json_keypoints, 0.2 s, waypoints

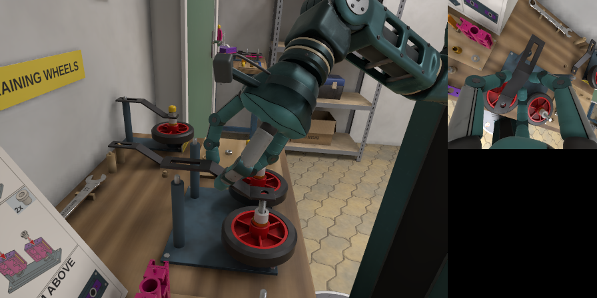R 436 -78 134, 41 -31 -86, -58 -82 1, 31, tips 0 -30 153, 18 11 152, -18 10 153. Base. Camera 615 217 329, -46 -78 -43, -87 49 4
{"arm": {"points": [386.1, -40.5, 237.1, 450.7, -56.8, 134.1, 421.0, -98.6, 134.8], "thumb": [0.0, -29.8, 152.5], "index": [18.3, 10.6, 152.1], "middle": [-18.1, 10.4, 153.1]}, "base": [0.0, 0.0, 0.000]}

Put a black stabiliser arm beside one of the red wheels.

{"arm": {"points": [386.1, -39.3, 235.2, 445.9, -62.2, 132.0, 425.0, -91.4, 132.7], "thumb": [0.0, -20.9, 149.7], "index": [17.4, 9.8, 151.5], "middle": [-16.4, 9.1, 152.2]}, "base": [0.2, 0.0, 0.000]}
